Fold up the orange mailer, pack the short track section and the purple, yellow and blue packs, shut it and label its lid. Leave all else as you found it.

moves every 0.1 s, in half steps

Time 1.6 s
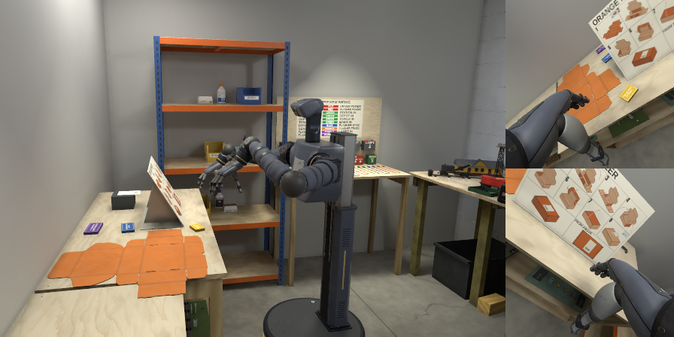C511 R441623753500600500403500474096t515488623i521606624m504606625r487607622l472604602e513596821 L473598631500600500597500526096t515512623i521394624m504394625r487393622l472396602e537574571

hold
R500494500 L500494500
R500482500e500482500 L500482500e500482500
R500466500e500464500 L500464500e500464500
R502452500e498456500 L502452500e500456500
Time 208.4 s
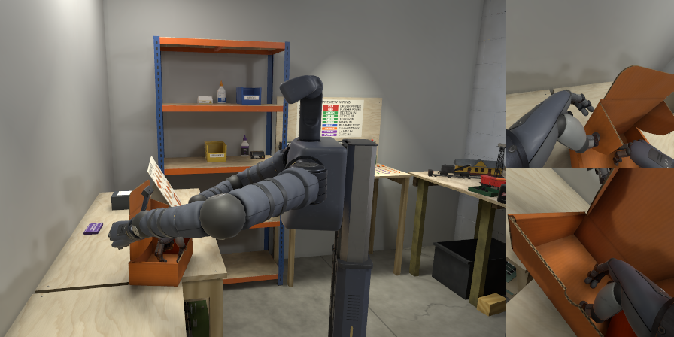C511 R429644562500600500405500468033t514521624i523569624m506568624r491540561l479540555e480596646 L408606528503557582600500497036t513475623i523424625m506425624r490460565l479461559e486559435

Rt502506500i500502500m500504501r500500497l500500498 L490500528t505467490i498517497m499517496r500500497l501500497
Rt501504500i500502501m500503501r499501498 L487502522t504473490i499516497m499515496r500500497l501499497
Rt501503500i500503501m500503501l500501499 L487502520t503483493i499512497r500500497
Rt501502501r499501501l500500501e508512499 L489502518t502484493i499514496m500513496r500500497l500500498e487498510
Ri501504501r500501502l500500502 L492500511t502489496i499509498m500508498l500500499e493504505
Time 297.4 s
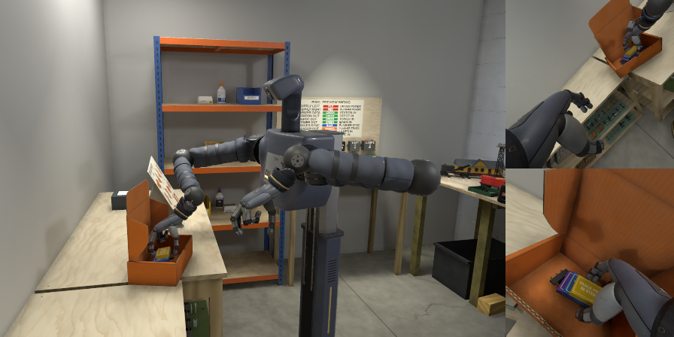C511 R423635560501598478401497484061t515507625i524582626m507584626r490542559l478541553e425569650 L504586489500600500600500501065t515493624i523413625m506413625r490460566l479461559e607547483

Rr500500504l500499503
Rm500499500r500500504l500500503
Ri500499500m500496500r500500502l500500502
Rm500495500r500500502
hold
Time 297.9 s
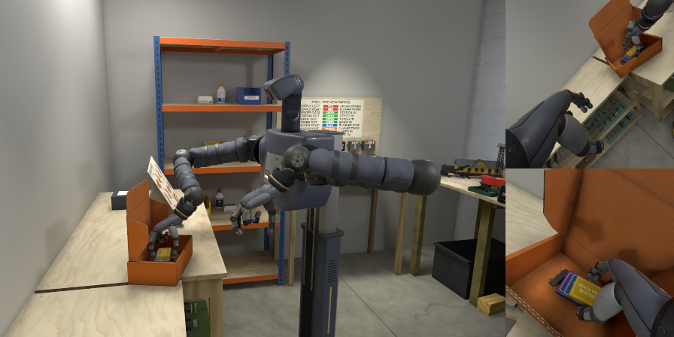C511 R423635560501598478401497484057t515510625i524582626m507583625r490542564l478540558e425569650 L504586489500600500600500501065t515493624i523413625m506413625r490460566l479461559e607547483

Rr500500502l501500501
Rr500499501
Rr500499501
Rr500499501l500499501
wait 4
R502500502
hold
hold
hold
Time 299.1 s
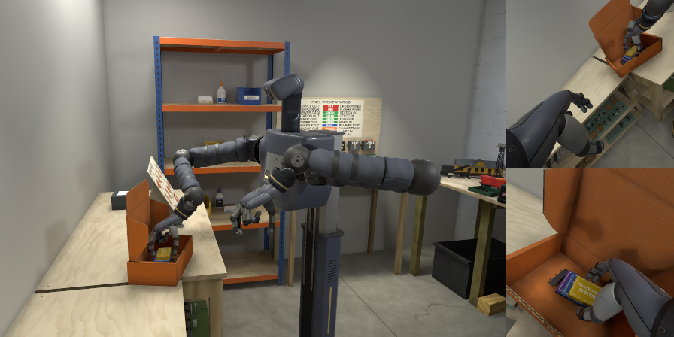C511 R423635560501598478401497484057t515510625i524582626m507583625r490540566l478539559e425569650 L504586489500600500600500501065t515493624i523413625m506413625r490460566l479461559e607547483

R500482500 L458488534504500501500t500492500i500507500m500507500
R500464500 L417476568508502503500t500487500i500513500m500512500
R496452499 L399472580507502505500t500487500m500512500
R496448499e496466501 L399472580507502505500t500489500i500512500m500511500
R500442500e496462501 L403470580509502505500t500498500i500502500m500501500
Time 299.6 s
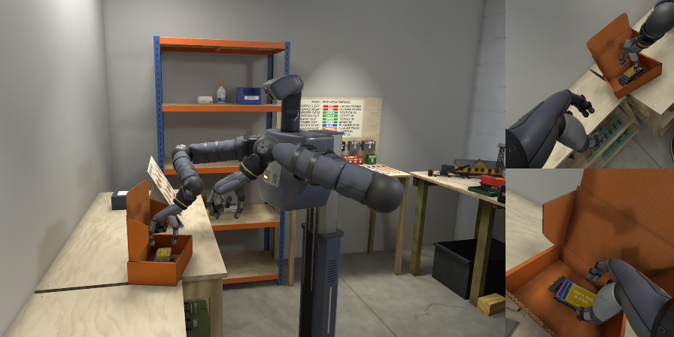C511 R423624560501598478401497484057t515510625i524582626m507583625r490540566l478539559e424563651 L481579507497600506600503500036t515478624i523428625m506428625r490460566l479461559e580554467

R510442503t500496500i500505500m500505500e497468506 L407470581509502505500t501485496i500508498m500507498r500500498l500500498e345514470
R549452512492494497500t500489500i500512500m500512500e500482516 L407472581507504505500t500497500i500503500m500504500r500501500l501500500
R589464524483490493500m500511500e501498533 L402472582507504505500m500504501
R600476550479486491500e507510560 L402472582509502505500t500499500i500501500m500501500r500500501l500500501
R584486572477484490500e516514595 L404472582509502507500t502479494i499510498m500509497r500499498l500500498
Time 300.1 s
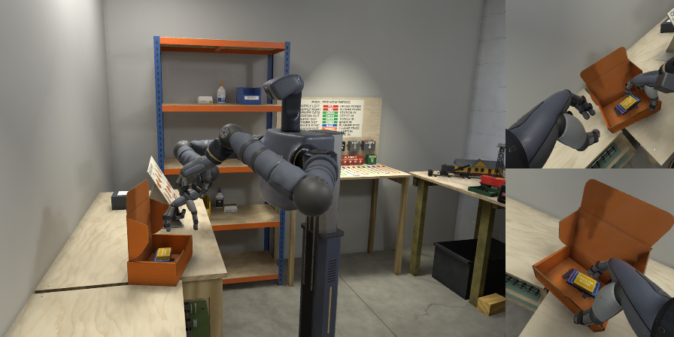C511 R441613567507594467403499476079t515500625i524594626m507594625r490540566l478539559e424560658 L455572529493599515600508498025t515472623i523432625m506432625r490460566l479461559e538555466

R535500578475484490500e534514637 L406474583507502507500t500494499i500503500m500504499r500499500l500501500
R486512579476484488500e558506665 L406476583507502507500t501487496i499507498m500508498r500500498l500500498
R465516594477484488500e589496684 L411482579507502505500t499514504i501494502m500495503r500500501l500500502
R465514612477486490500e620484680 L418486574507502505500i501495501r500500501
R483514623479486493500e643476664 L424488573507502507500m500493502
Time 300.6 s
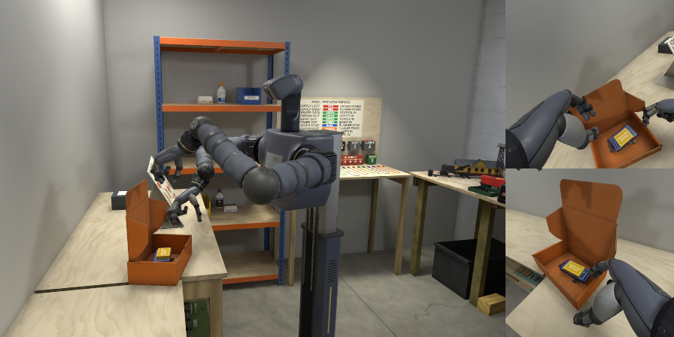C511 R438615593521584449407501463080t515499625i524594626m507594625r490540566l478539559e443560701 L430566551489597522599512497023t515472624i524433625m506433626r490460566l478461560e508553479

R508514631479486493500 L428492574507502507500
R516512620481488491500 L430496572507502505500
R496504580485492494500 L435502569507502505500
R471502546490494497500 L435508565507502505500
R442504521494496497500 L448510549505502505500
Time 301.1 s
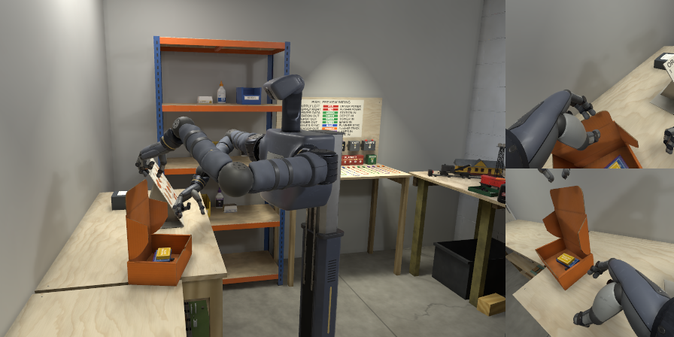C511 R437617616530575441411500455080t515499625i524594626m507594625r490540566l478539559e474553724 L412566572486595528599516495028t515475625i524432625m506431625r490460566l478461560e490553495

R408504504 L474506524
R394510480
R404528451 L501500496
R424548428
R447562413
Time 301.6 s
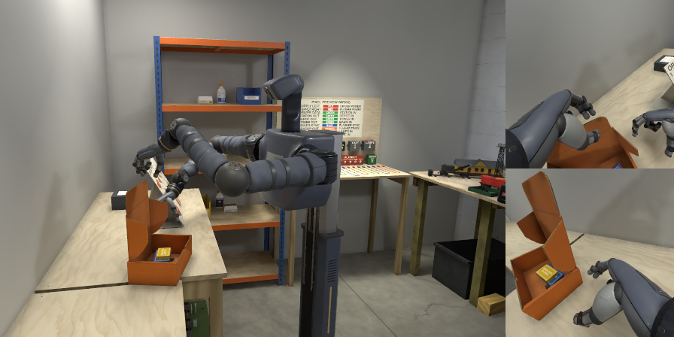C511 R412625604531574440411500454080t515499625i524594626m507594625r490540566l478539559e456560713 L410567573485595528598517495028t515475625i524432625m506431625r490460566l478461560e488554498

R467554426
R488528462
hold
hold
hold
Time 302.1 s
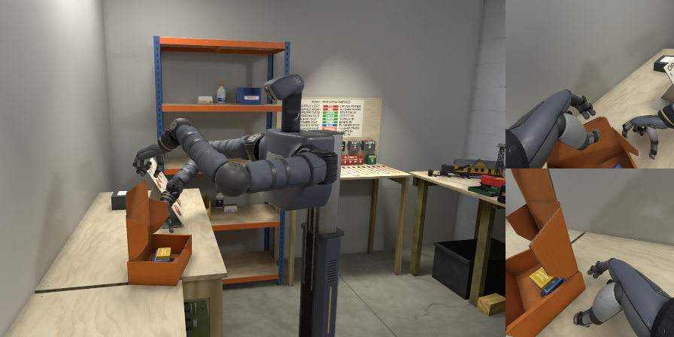C511 R410630597531574440411500454080t515499625i524594626m507594625r490540566l478539559e447566704 L410566573485595528598517495028t515475625i524432625m506431625r490460566l478461560e488554498

R500510460 L494524499t500495500i500504500m500505500
R502520423 L490546497e502520498
R510518433 L491550495t500498500i500502500m500502500e505520495
R517508466 L497542495t500491498i499503499m500503499r500500499l500500499
R516500490 L502522502t500490497i499504499m500503498r500500498l501500498
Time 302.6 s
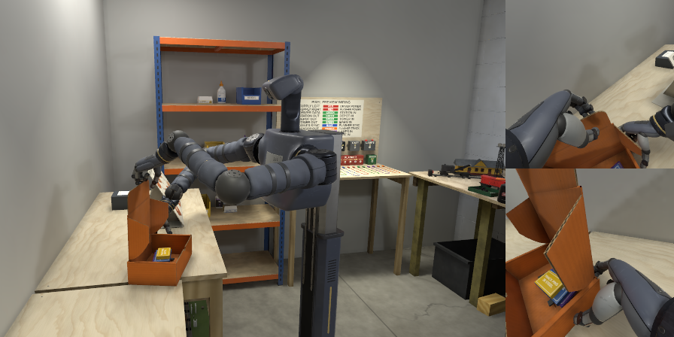C511 R412633584531574441411500454080t515499625i524594626m507594625r490540566l478539559e443573697 L408577572485595529598517495016t515468624i523436625m506436625r490460566l478461560e489559497

Lt501489497r500500497l501500497
R502500502 L502500502t500499501i500502501m500503501r500500501l500500501
Li501502501
Lt499503502i501503501l500500502
Lt500498501i500505500m500504500
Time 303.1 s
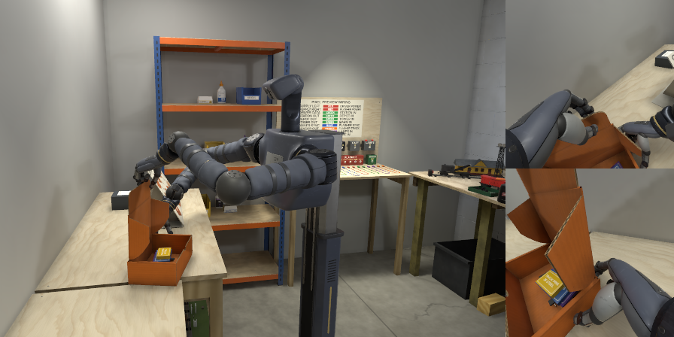C511 R412633584531574440411500454080t515499625i524594626m507594625r490540566l478539559e443574697 L408577573485595528598517495009t515464624i524440626m506440625r490460566l478461560e489559497

Lt500496500i500506500m500505500
Lt500496500i500506500m500505500
Lt500495500i500506500m500505500
L500500498500500502500t500497500i500501499m500505500
L498502500500496514500t500493498i499506498m500503499
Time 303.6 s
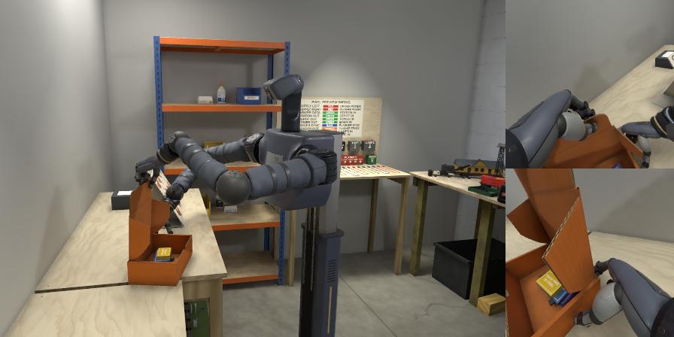C511 R412633584531574440411500454080t515499625i524594626m507594625r490540566l478539559e443574697 L408577573483594528598519495000t515461625i524445626m506446626r490460566l479461560e489559497

L500504500502494529500t502476489i496514494m499510494r500500498l500500498
L512504500502498537500t505463478i495521490m498517489r500500497l501500497
L523506497502500537500t506459474i494523488m498519487
L527508498500500536500t506461475i495525487m498520487r500500497l501499497
L526510500500500538500t506462476r500500497
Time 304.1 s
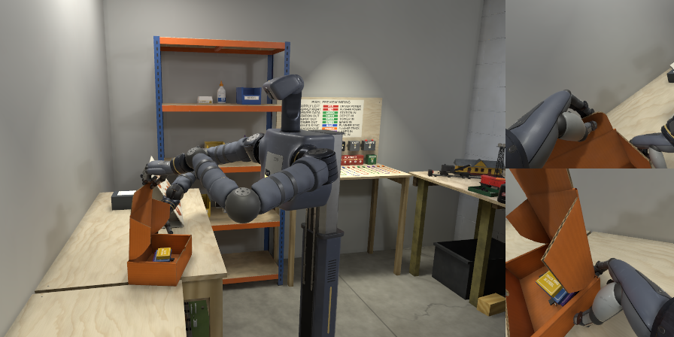C511 R412633584531574440411500454080t515499625i524595626m507594625r490540566l478539559e443574697 L411578573452583529586550498000t516457623i523445626m507446625r490460562l479460556e496570491

L524512502502500539500t505462476l500500498
Ri500499499 L522516499502500537500r500500497l500500498e538566492
L524520500500500536500
L524526500500500536500r500499497l500499498
L522530501500500536500
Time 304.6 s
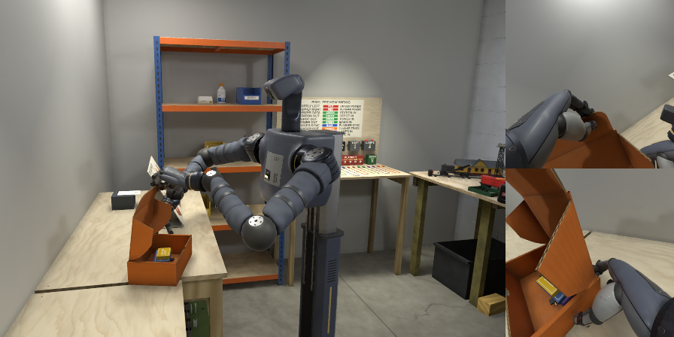C511 R413633584531574440411500454080t515499625i523595625m507594625r490540566l478539559e443574697 L418580572426561530564577499000t516456623i523445626m506446625r490459559l479460553e507588489

L516534500500500536500t505463477i494526487r500499498l500499498
L514540500500500536500
Ri501499501 L512546500500500536500m498521487r499499498l500499498e567590537
L508546501501500535500
Ri501498501 L504546501501500531500
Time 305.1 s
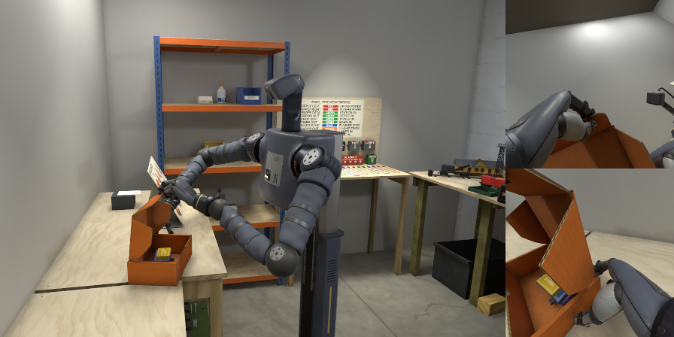C511 R413633584531574440411500454080t515499625i524595625m507594625r490540566l478539559e443574697 L422586572410532530533594500000t516457623i525445626m506446625r490458556l478458551e523611497

L500548500500500526500e556570559
L498550500500498524500e534542540
L494546499501498520500i493523489r500499500e513518518
L492538501499500518500e499504508
Ri500498500 L490536500498502510500e493498503
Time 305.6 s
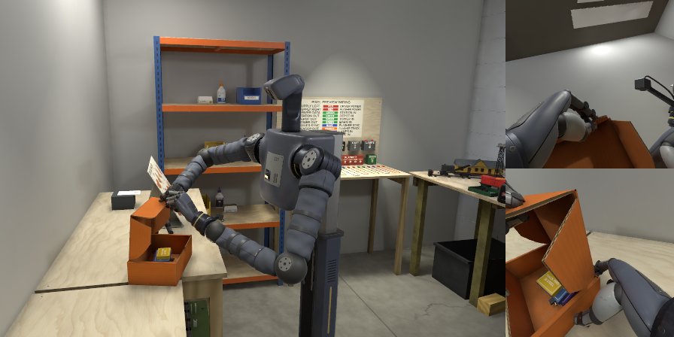C511 R413633584531574440411500454080t515499625i524595625m507594625r490540566l478539559e443574697 L422593572405510530510599500000t515458624i525447626m506445625r490457556l478458551e530621506

L490534502500504502500t504469484i495517493m499517491
Ri500498500 L494528501501508496500t501489496i498506498m499507497
L500522498500514488500t500501500i499499500m500501500
Ri500497501 L505508497499510478500t500501500i497498500m501499500
L506488499498504471500t500503499i499497499m501499499
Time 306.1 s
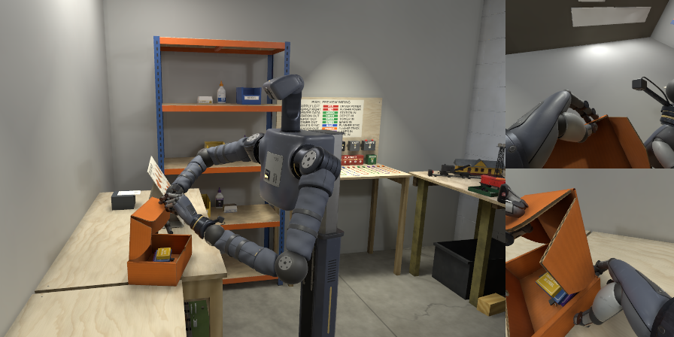C511 R412633584531574440411500454080t515499625i524594626m507594625r490540566l478539559e443574697 L423595572408516536517599500004t515461624i526443627m506440626r490457556l478458551e530619503

L506478501498502471500t500503499i499497499m500499498e521516511
L504476501500502474500t500512500i500489499m500490499r500502503l500502504e498492490
L502478500500502476500t500519500i499481498m500480499r500502506l500501503e477468466
Ri500498500 L500478500500500476500t500525501i497472497m500474499r500500505l501502506e461446450
L498472502499500467500i496473496m500477499r500500503l501501504e441420436
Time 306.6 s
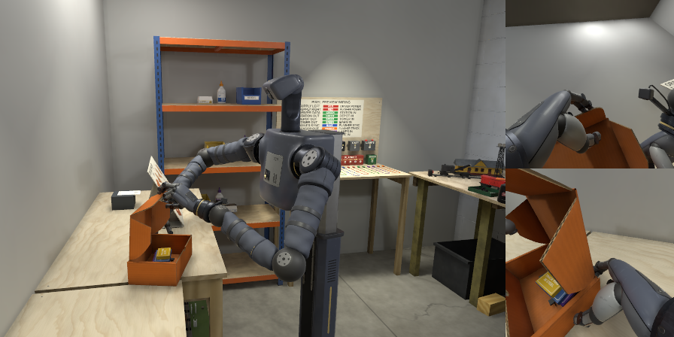C511 R412633584531574440411500454079t515499625i524593626m507594625r490540566l478539559e443574697 L424589572415538537540591500049t515483624i524419624m506418625r490459561l478460555e528615498

L496464501498500459500i498488499m500493500r500500502l500500503e427396434
Ri500500499 L498462500497500453500i500501502m500502501r500500502l500500502
L508462499498500447500i501507503r500500502l500500502
L522464499499500441500r500500502
L516460500498500437500r500500502
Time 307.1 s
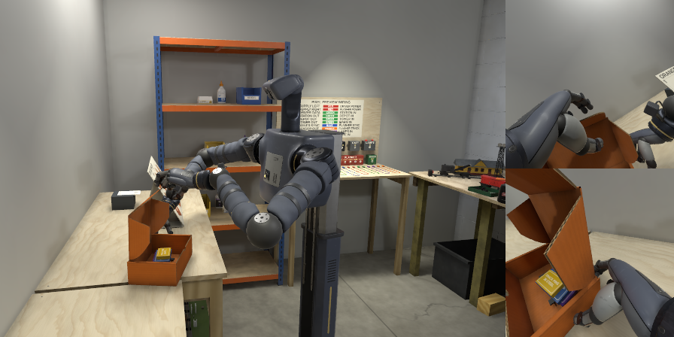C511 R412633584531574440411500454080t515499625i524593625m507594625r490540566l478539559e443574697 L427580572442573535578562499059t515490625i523416625m506416625r490459564l478461559e510584484

Ri500501501 L498452502498502437500l501500501e442364495
L475450502498502437500r500501501
L451454503498500435500r500501501
L432466506499500441500
L418490508501500452500
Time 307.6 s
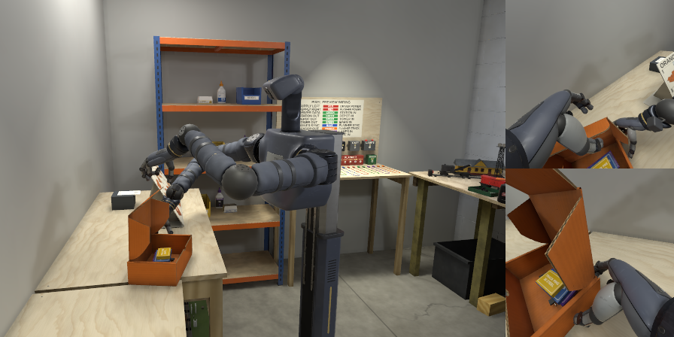C511 R412633584531574440411500454080t515499625i524594626m507594625r490540566l478539559e443574697 L416570573491594534599511497058t515490625i523416626m506416625r490460566l479461560e493554491

L427508503501500468500e455466558
L462508500500500486500
hold
hold
hold
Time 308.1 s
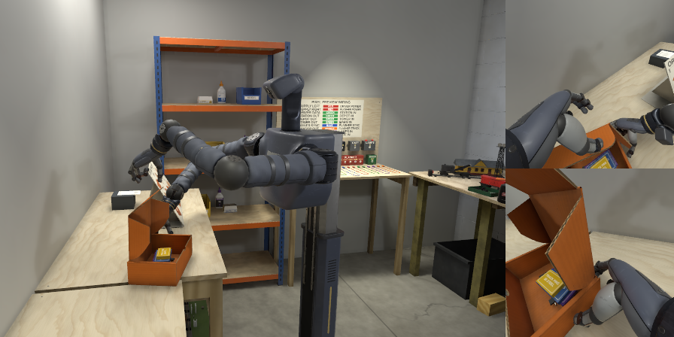C511 R413633584531574440411500454080t515499625i524595626m507594625r490540566l478539559e443573697 L410571573501594534600500497058t515490625i523416626m506416625r490460566l479461560e487549499

hold
hold
L498502500
L498502500
hold
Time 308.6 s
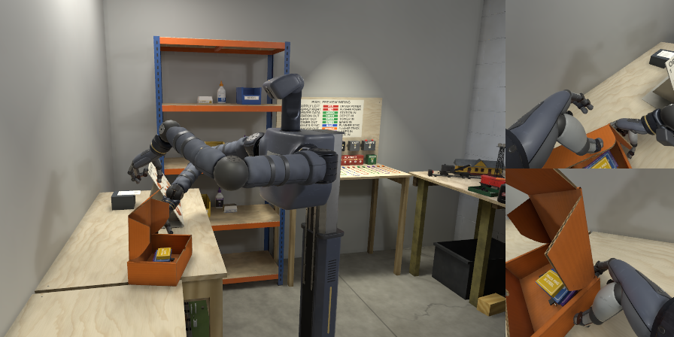C511 R413633584531574440411500454080t515499625i524595626m507594625r490540566l478539559e443573697 L409572573501594534600500497058t515490625i523416626m506416625r490460566l479461560e487550499

hold
L490528500
L484554500
L494552499
L510536500500500498500
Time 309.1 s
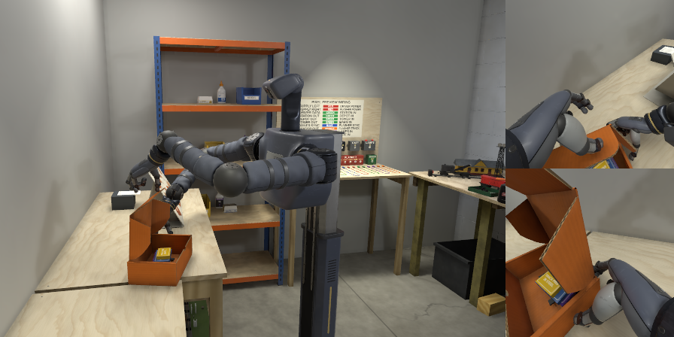C511 R412633584531574440411500454080t515499625i524595626m507594625r490540566l478539559e443573697 L407581573501594534600500497058t515489625i523416626m506416625r490460566l479461560e487554500

L529534498498500484500t501492500i500504500m500504500r500500499l500500499
L541540498498502473500t501482498i500509500m500509499r500500497l500500497
L540542500499502480500t502469493i499516498m500516496
L539540498501500494500t502466490i499519497m500519495r500500497
L533542497502500516500t499509501i501499500m500499501r500500502l500500502e532526460
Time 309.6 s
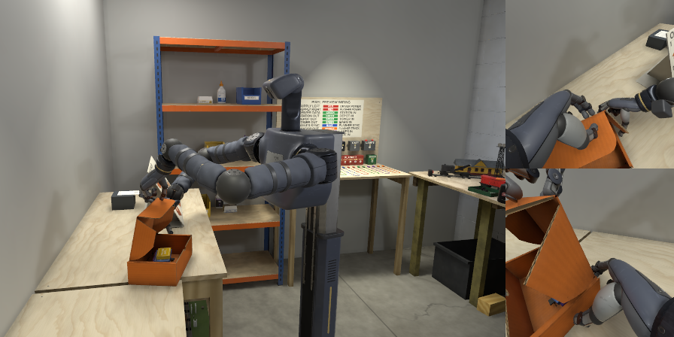C511 R412633584531574440411500454080t515499625i524595626m507594625r490540566l478539559e443573697 L418590573512593534599489497012t518460619i522434624m506433622r490460563l479461557e489559497

L531546497501500535500i501495501m500495503r500500502l500500502
L533548497500500540500t496526506i501492502m500492504
L531540499502500539500t496515502i500499500m500500501r500500502l500500501
L530534501502500537500t497501501m500501500r500500501
L534536501501500535500t500487499i500503500m500504499r500500499l500500499
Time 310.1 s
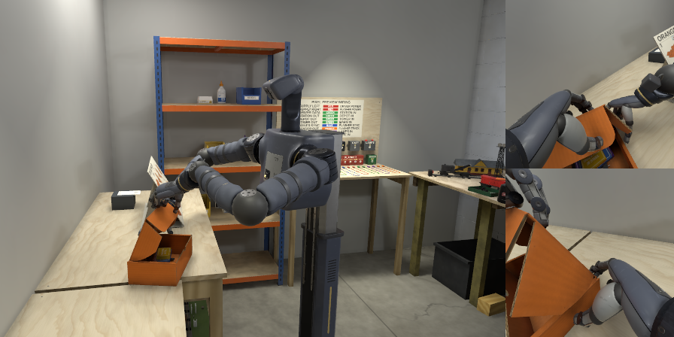C511 R412633584531574440411500454080t515499625i524595626m507594625r490540566l478539559e443574697 L424598572478591534597525497047t515486625i524425625m506424626r490459566l478461559e501570487

L538544500501500531500t500484498i500505499m500505498r500500497
L536550500504500529500t500485497m500507498r500500497l501500498
L533558499506500525500t500488498i499507499l501500498
L531568497507498523500t500490498i499508499m499508498r501500497
L531574497507498521500m499510498l500499498e566584502
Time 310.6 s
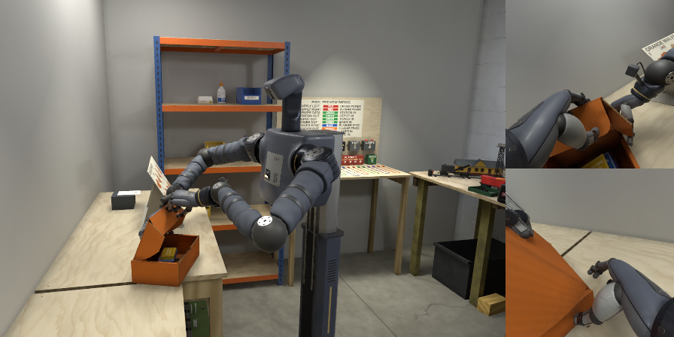C511 R413633585531574440411500454080t515499625i524595626m507594625r490540566l478539559e443574697 L432604572449579534584555496039t516469623i525416626m507416626r490459563l479461557e513587484

L527570496507500521500t500495499i498517498m499516497r500500497
L525570496505500521500t500496499m499518497
L525574498503500519500t500496499i497521499
L522578499502500512500t500496499m499518497
L518582499501500506500t500496499i496526500
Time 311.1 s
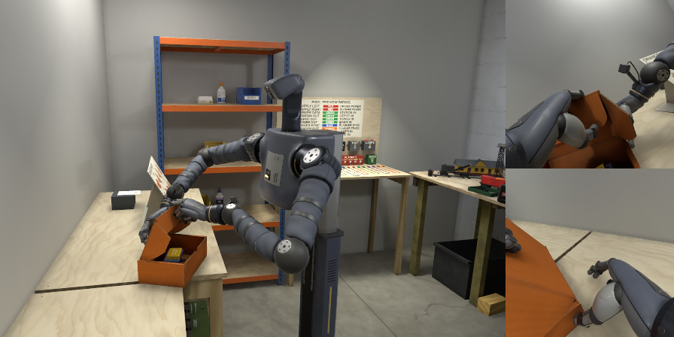C511 R413633585531574440411500454081t515499625i524595626m507594625r490540566l478539559e443574697 L435608572432564536567574498038t517464621i527406623m507417625r490459561l478460555e528603486

L496502497t500495499i496529501m499518497r500500499l501500499e498498500
L494498497501500494500i496532501
Lt501491497m499516497
Li498517498
Lt500493497i498516498m499510496r500499500
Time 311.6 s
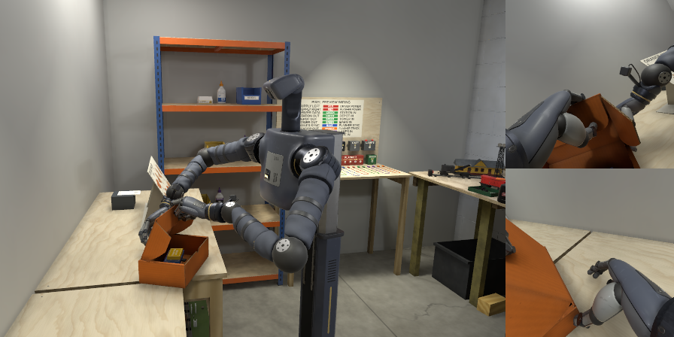C511 R413633584531574440411500454082t514498624i524595626m507594625r490540566l478539559e443574697 L435606572432564536568573498020t517461620i524424624m507428625r490459559l479460554e527602486

Rt501503500 Lt500494498i498515498m499510496
R498502498 L500514498t500494498i498515498m499510496l500500499
Lt501494498m499510497
Rt501503500 L498512498t501494497i499514498m500511496r500499500
Rt501503500 L498510498t501494497
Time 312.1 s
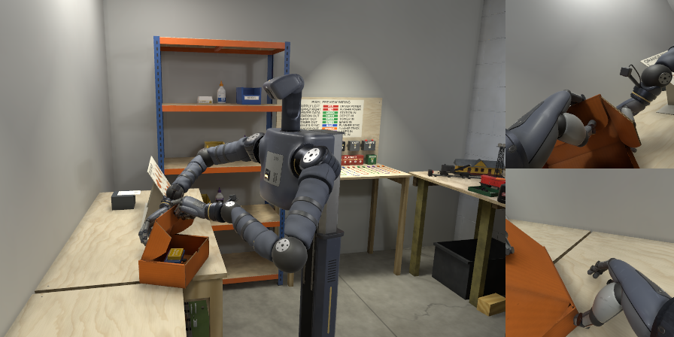C511 R413633584531574440411500454081t515498624i524595626m507594625r490540566l478539559e443574697 L434605572432564536568573498011t517456619i524429624m506430624r490459558l478460554e527602486

L498508498t501494497i499513498m500511496
Rt501503500 Lr500499500
Rt501504501 L498506498t500495498i498512498m499511496l500499499
Lt500494498i498512498
L498504500t501488495i498518496m499516494r499499500
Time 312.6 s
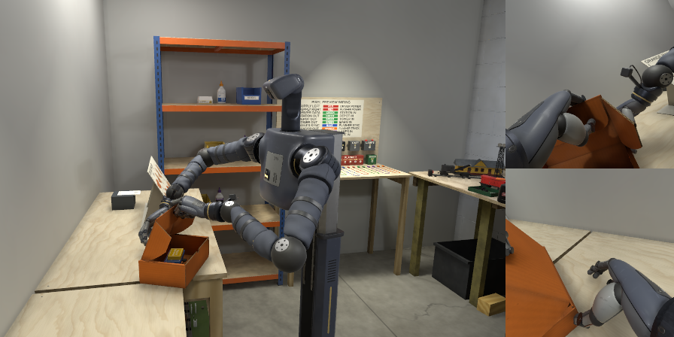C511 R413633584531574440411500454081t515499624i524595626m507594625r490540566l478539559e443574697 L434605572432564536568573498006t517453618i523432624m506433624r491458557l478459553e527602486

Rt502504501 Lt501490496i499517496m499515495r499499500
L500506498t500498500i499512498m500511497r499499499l500500499
Lt500502501i499507499m500507498
L500500500498508490500t500501500i499503499m500503499
L498490500497516479500t500499499i500499499m500499499r500500501l500500501
L496482499496520473500t500500499i500498499m500498499
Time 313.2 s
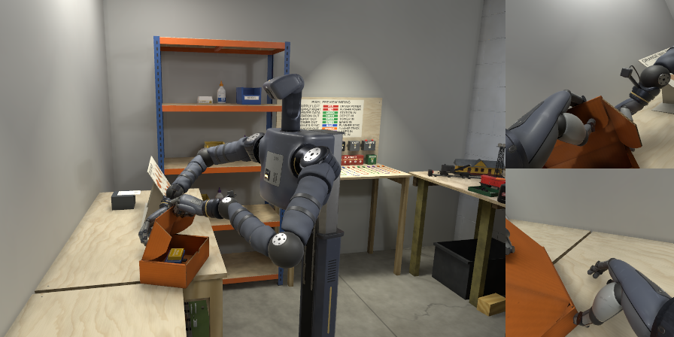C511 R413633584531574440411500454081t515499625i524595626m507594625r490540566l478539559e443574697 L434604572439569539574567494007t517454618i523431625m506432625r490458555l478459552e524596483

L496474499496520471500t500502500i500499500m500498499
L502474500497514467500t500504501i500499500m500499499
Rt500504500 L506478501495506465500t499522505i500492501m500492500r500501502l501501502
Rt499500500 L502484500493502467500t499535505i500483500m500484499r500501507l501502503
Rt499498499 L498488500495502469500t499539503i500482500m500483499r500501505l501501502e465420501
